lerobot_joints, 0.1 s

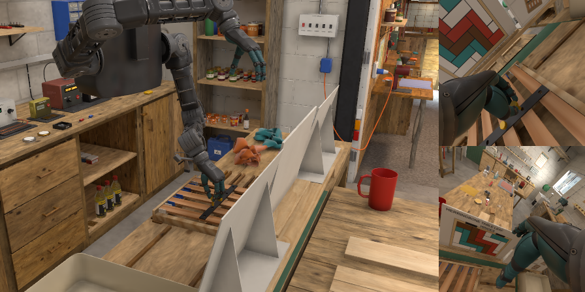R joints 121 17 -100 84 -95 77 -112, 592 9 590, 0 0 -100, 100 0 0, 96, tips 15 -12 123, 21 106 124, 4 106 125, -13 107 122. L joints 10 11 -49 101 -18 -79 54, 449 22 110, 1 6 -100, -100 -7 -1, 10, tips 15 -34 124, 24 -58 126, 7 -59 125, -11 -43 56. Torso joints 603. Base. Camera 1385 -1105 866, -59 73 -35, 77 63 2
{"right_j1.pos": 120.9, "right_j2.pos": 16.8, "right_j3.pos": -100.4, "right_j4.pos": 84.2, "right_j5.pos": -94.7, "right_j6.pos": 77.4, "right_j7.pos": -111.5, "right_grip.pos": 100, "right_thumb_x.pos": 15.0, "right_thumb_y.pos": -12.0, "right_thumb_z.pos": 123.1, "right_index_x.pos": 21.1, "right_index_y.pos": 105.6, "right_index_z.pos": 124.2, "right_middle_x.pos": 4.0, "right_middle_y.pos": 106.3, "right_middle_z.pos": 125.3, "right_ring_x.pos": -12.5, "right_ring_y.pos": 106.7, "right_ring_z.pos": 121.6, "left_j1.pos": 9.7, "left_j2.pos": 10.7, "left_j3.pos": -49.3, "left_j4.pos": 100.6, "left_j5.pos": -18.1, "left_j6.pos": -79.1, "left_j7.pos": 54.4, "left_grip.pos": 10, "left_thumb_x.pos": 15.0, "left_thumb_y.pos": -34.3, "left_thumb_z.pos": 124.0, "left_index_x.pos": 23.8, "left_index_y.pos": -58.4, "left_index_z.pos": 125.6, "left_middle_x.pos": 6.6, "left_middle_y.pos": -59.3, "left_middle_z.pos": 125.3, "left_ring_x.pos": -10.8, "left_ring_y.pos": -43.0, "left_ring_z.pos": 55.8, "t1.pos": 603.1, "forward.pos": 0.0, "left.pos": 0.0, "turn_left.pos": 0.0}

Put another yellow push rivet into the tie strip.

{"right_j1.pos": 120.9, "right_j2.pos": 16.8, "right_j3.pos": -100.4, "right_j4.pos": 84.2, "right_j5.pos": -94.7, "right_j6.pos": 77.4, "right_j7.pos": -111.5, "right_grip.pos": 100, "right_thumb_x.pos": 14.9, "right_thumb_y.pos": -12.0, "right_thumb_z.pos": 123.1, "right_index_x.pos": 21.1, "right_index_y.pos": 105.6, "right_index_z.pos": 124.3, "right_middle_x.pos": 3.9, "right_middle_y.pos": 106.3, "right_middle_z.pos": 125.3, "right_ring_x.pos": -12.6, "right_ring_y.pos": 106.7, "right_ring_z.pos": 121.6, "left_j1.pos": 9.6, "left_j2.pos": 10.6, "left_j3.pos": -49.4, "left_j4.pos": 100.4, "left_j5.pos": -18.1, "left_j6.pos": -78.8, "left_j7.pos": 54.5, "left_grip.pos": 0, "left_thumb_x.pos": 16.2, "left_thumb_y.pos": -49.5, "left_thumb_z.pos": 119.0, "left_index_x.pos": 22.1, "left_index_y.pos": -49.6, "left_index_z.pos": 122.6, "left_middle_x.pos": 6.1, "left_middle_y.pos": -51.2, "left_middle_z.pos": 121.9, "left_ring_x.pos": -10.3, "left_ring_y.pos": -42.6, "left_ring_z.pos": 56.1, "t1.pos": 603.0, "forward.pos": 0.1, "left.pos": -0.2, "turn_left.pos": 0.0}
